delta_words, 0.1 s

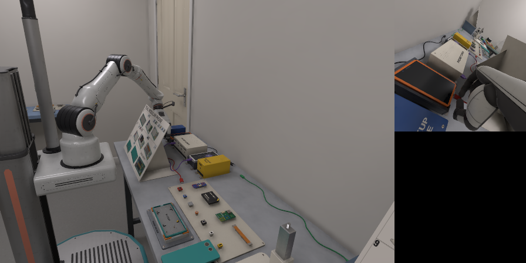R -183 556 1397, 2 100 -2, 38 -2 -93, 0, tips 24 52 154, 26 80 156, 9 64 89, -15 61 79, -31 59 72. Base. Camera 590, 1 33 94, 100 -4 0

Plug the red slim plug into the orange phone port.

R left 4 near 3 tipaway 0 open 1t501510496i502490494m500500500r500500500l501499501 B500500500
